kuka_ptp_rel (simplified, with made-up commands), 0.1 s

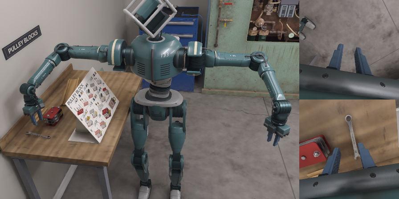R joints 46 95 -68 78 -83 69 82, 314 -644 110, 0 -1 -100, 99 -16 0, 40. L joints 92 96 -110 84 -88 71 -66, 309 622 100, 0 0 -100, 80 60 0, 26. Torso joints 496. Base. Camera 1389 223 1042, -81 -16 -56, -17 98 -4

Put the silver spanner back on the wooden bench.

R: PTP_REL {A1 0.31, A2 1.62, A3 0.94, A4 4.21, A5 -0.43, A6 0.94, A7 3.00}
